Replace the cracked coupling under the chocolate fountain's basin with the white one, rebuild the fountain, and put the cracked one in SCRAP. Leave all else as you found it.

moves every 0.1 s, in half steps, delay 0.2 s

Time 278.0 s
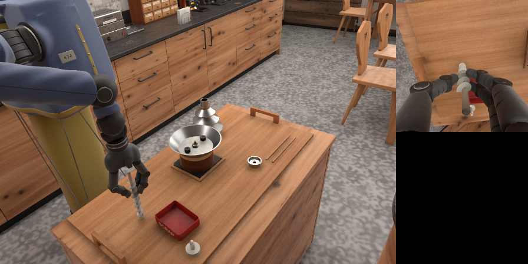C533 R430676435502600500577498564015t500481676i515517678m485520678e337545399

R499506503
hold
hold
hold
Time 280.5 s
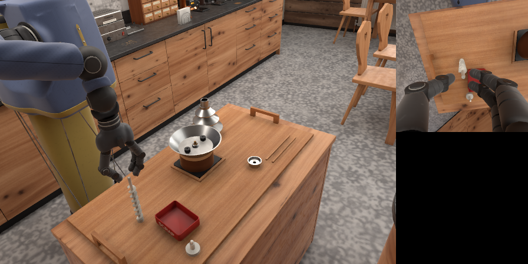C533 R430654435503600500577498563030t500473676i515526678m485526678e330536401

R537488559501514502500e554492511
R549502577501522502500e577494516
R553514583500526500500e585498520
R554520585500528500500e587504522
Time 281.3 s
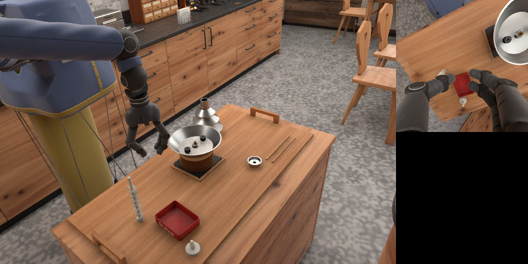C533 R448655462501600499593499536030t500473676i515526678m485526678e357531409

R553530583500530500500e587526534
R552530582500530500500e583526535
R551532582502528499500e580530539
R547530579502524499500e577532540
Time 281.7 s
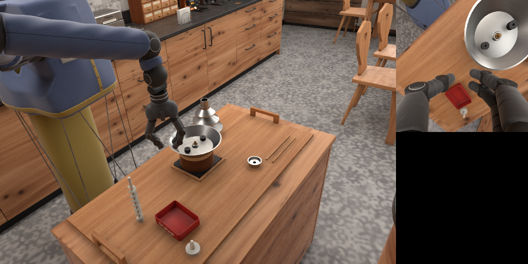C533 R460662480500600499599500513030t500473676i515526678m485526678e378535417

R544530574500522500500e572532539
R537522559499516498500e555526532
R525516542501510497500e535520522
R511506522e516514509
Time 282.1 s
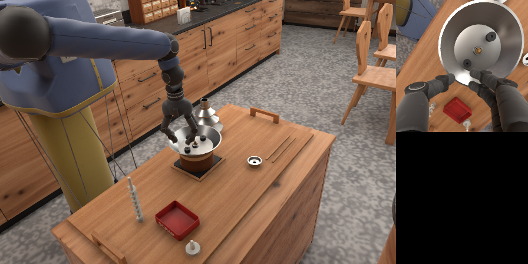C533 R470669496499600499600501494030t500473676i515526678m485526678e396540427

hold
hold
hold
hold
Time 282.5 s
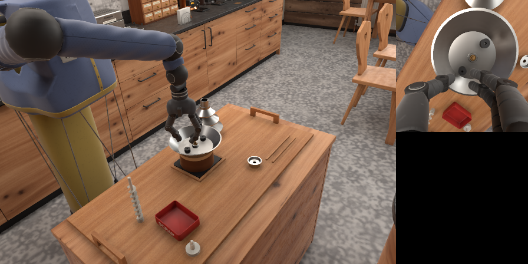C533 R473670500500600500600500491030t500473676i515526678m485526678e401542430

hold
hold
R499498503
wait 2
R501518502498500501500
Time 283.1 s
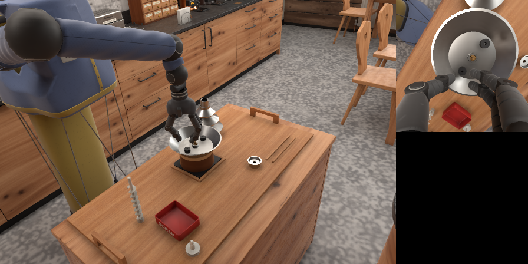C533 R473671500500600500600500491030t500473676i515526678m485526678e401542430

R501538502
R501546502
R501542502t500504500i500496500m500496500
R499532503m500495500
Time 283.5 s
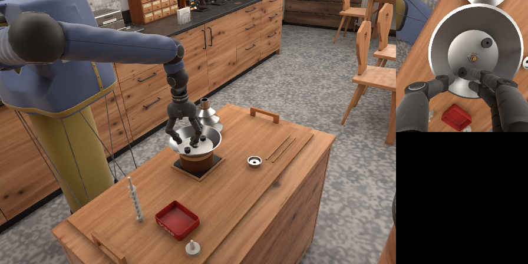C533 R473675500500600500600500492030t500473676i515526678m485526678e402546430

R499520503t500505500i500496500m500495500e504516499
R499510503t500505500i500496500m500495500e502506499
Rt500501500i500496500m500495500
Rt500499500i500496500m500495500
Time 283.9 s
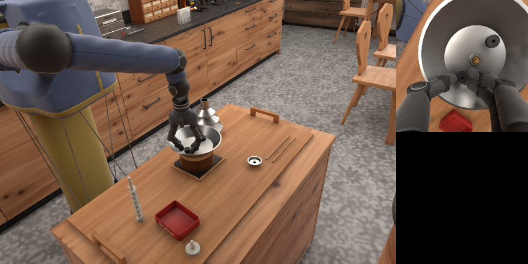C533 R473683499500600500600500492023t500477676i515522678m485522678e404551430

Ri500496500m500495500
Ri500496500m500495500
R499498503500494500500i500496500m500495500
R499498503500458500500i500501500m500494500
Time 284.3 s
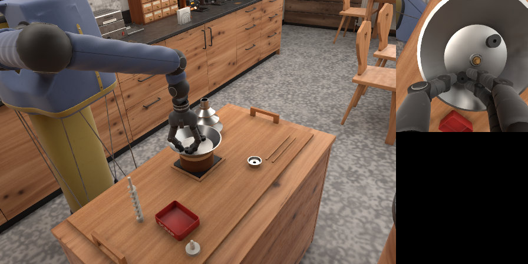C533 R473683499500600500600500492018t500477677i515518678m485516678e404551430

R499498503498422501500t500503499i500498499m500498499e503480508
R497498503498406501500t500506498i500496498m500497498
R497498505498402501500t500508497i500492497m500495497e504474513
R499496504501400502500t500507498
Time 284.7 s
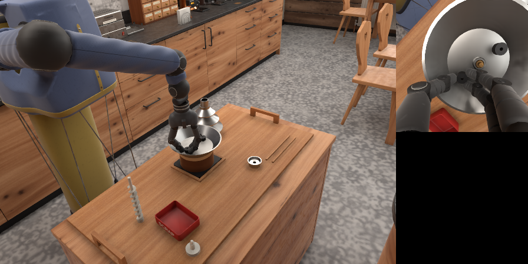C533 R473683499500600500598500522015t500478676i515518678m485513679e405548431

R497496503501400502500m500494497e505472515
R497496503498402501500
R497496503498402501500e505472515
R497496503500402500500
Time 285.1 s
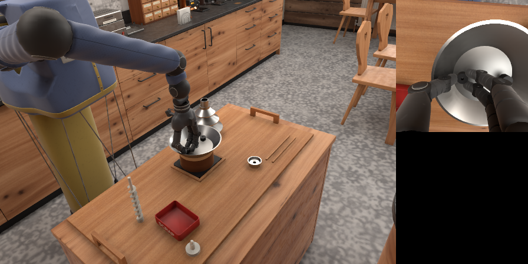C533 R473683499500600500556500583013t500479676i515517678m485513678e406542434

R497496503498402501500e506470519
R497496503498402501500
R497496503498400501500e508470523
R496496501498400501500
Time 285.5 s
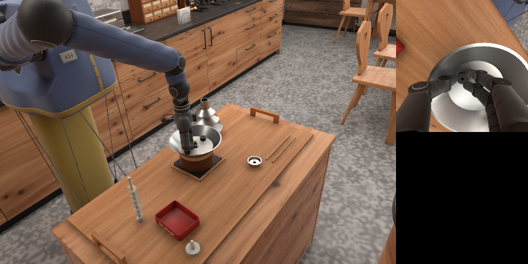C533 R473683500500600500485500599013t500479676i515516678m485513678e407535439

R496496501498402501500e506470523
R496496501501418502500t500504499i500496499m500497499
R496494499501456502500t500501500i500499500m500499500e500498500
R496492499500502500500t500499500i500501500m500501500e494530477
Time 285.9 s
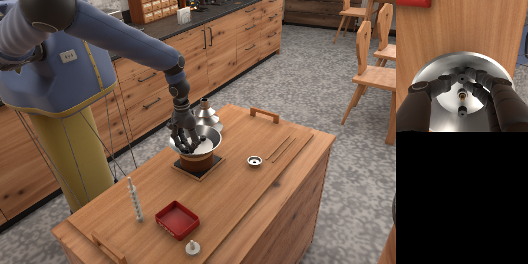C533 R473683500500600499421500562013t500479676i515516677m485513677e409528444

R497492499500550500500t500498500i500503500m500503500e491544465
R497492499500582500500t500497500i500504500m500503500e493540473
R499492503500596500500t500498499e495534478
R499492504499598498500t500500499m500500499e496534480
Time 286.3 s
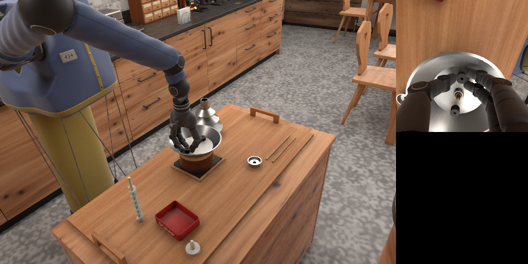C533 R473683500500600500420500560017t500477677i515517678m485516678e407531441

R499496504500598500500t500502500e496536480
R499498503500598500500t500502500m500499499
R499498503500598500500i500501500m500504500e496534482
R499498503500598500500i500502500
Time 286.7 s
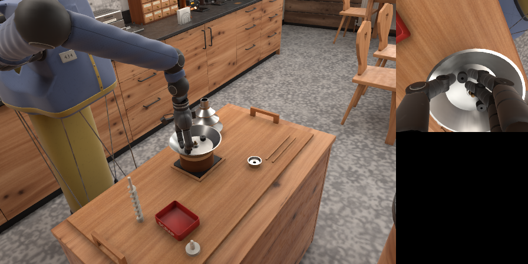C533 R473682500500600500481500598021t500476676i515520678m485517678e406538436

R501498502500598500500m500504500e497534484
R499498503500598500500t500499500
R499498504500598500500e495530485
R499502504500598500500t500500501
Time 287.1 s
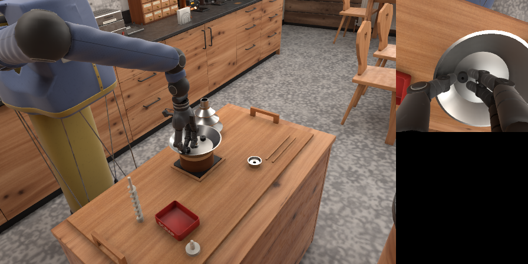C533 R473682499500600500553500585022t500477676i515522678m485521678e405545432

R501502502500596500500t500504500i500495500m500496500e499532490
R499502503499594498500
R499502503499576498500t500505500
R499502504500538500500t500499500i500495500m500496500e498512494
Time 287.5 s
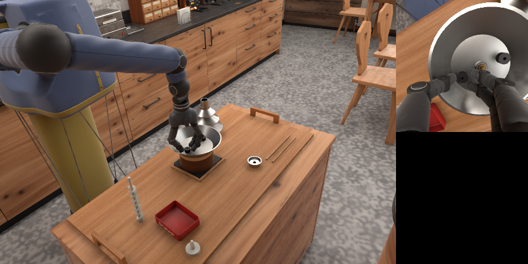C533 R473682500499600500597501526022t500477677i515522678m485521678e404551430

R499502503500510500500t500499500i500501500m500496500
hold
R499500503500482500500i500501500m500496501
R499498503500444500500t500502499i500498500m500499500
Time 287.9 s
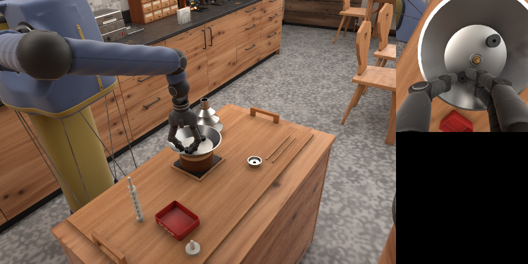C533 R473683499500600500600500491017t500478677i515517678m485516678e404554429

R499498504498414501500t500505498i500495499m500498499e505480509
R499498504498404501500t500508498i500493498m500497498
R499496504500402500500t500508498i500493498m500495498e504474511
R499496504500402500500m500495498
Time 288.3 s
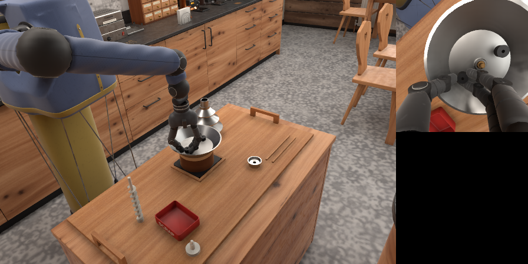C533 R473683499500600500596500528015t500479676i515518678m485514678e404552430

R499496503498402501500t500508497i500493498m500494498e504474513
R497496505498402501500
R497496505501402502500t500508497i500492497e504474513
R497496503501402502500
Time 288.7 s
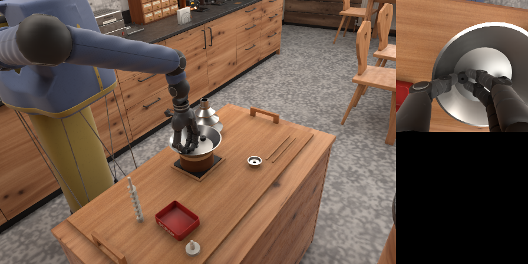C533 R473683499500600499551500586013t500480676i515517678m485514678e405545433

R497496503498402501500e505472515
R497496503498402501500
R497496503500402500500e506472519
R496496501500402500500
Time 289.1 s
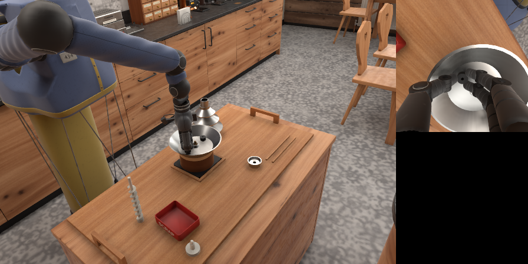C533 R473683500500600500479500598013t500480676i515516678m485514678e406539436

R496496501498402501500e504470518
R496496501498428501500
R496496501500468500500
hold
